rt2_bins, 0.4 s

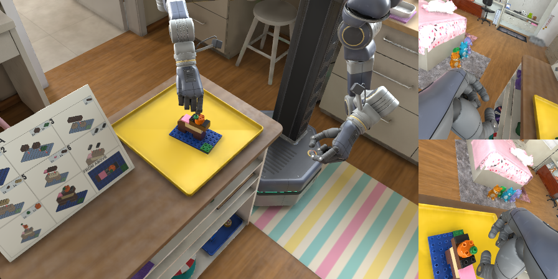R 541 -45 151, 4 2 -100, 55 83 4, 12, tips 17 27 106, 17 66 108, 6 43 74, -10 41 66, -21 39 59. L 449 310 165, 47 -67 -58, -82 -58 -1, 4, tips 17 -33 106, 18 -61 108, 7 -43 74, -10 -41 66, -22 -40 59. Base. Camera 1090 495 916, -49 -42 -77, -68 73 3

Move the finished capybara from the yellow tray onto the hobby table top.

0 122 106 128 128 128 128 222 128 128 128 128 128 128 128 128 128 128 128 128 128 128 128 128 128 128 128 128 128 245 128 128 128 128 128 128 128 128 128 128 128 128 128 128 128 134 150 128
